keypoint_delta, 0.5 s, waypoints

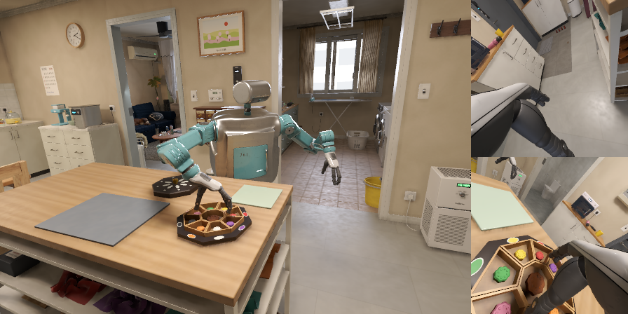R -98 422 821, 0 100 0, 99 0 -17, 96, tips 16 -12 123, 24 106 124, 6 106 125. L 490 521 1322, -6 98 18, -28 -19 94, 96, tips 15 12 123, 21 -106 124, 4 -106 125. Base. Camera 1337, -1 28 96, 100 4 0

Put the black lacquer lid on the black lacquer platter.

R472481547531500494471500504t499521502i500480502m500481500 B500500500
